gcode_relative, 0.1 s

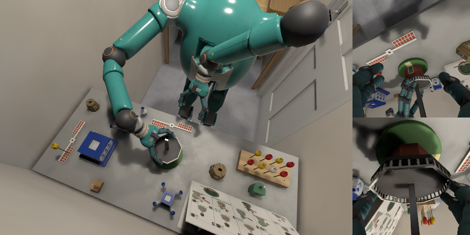R 534 -72 105, -3 60 -80, -100 -1 4, 113, tips 0 -67 146, 12 67 146, -12 58 148. L 346 -23 160, 49 -7 -87, 44 88 18, 94, tips 0 56 145, 12 -55 147, -12 -55 147. Base. Camera 737 25 832, -44 -13 -89, -34 94 3

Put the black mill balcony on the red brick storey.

T1 G91 G1 X0.9 Y-0.2 Z-4.3 A0.0 B0.0 C0.0 S98.3
T2 G91 G1 X0.0 Y0.0 Z0.0 A0.0 B0.0 C0.0 S94.7
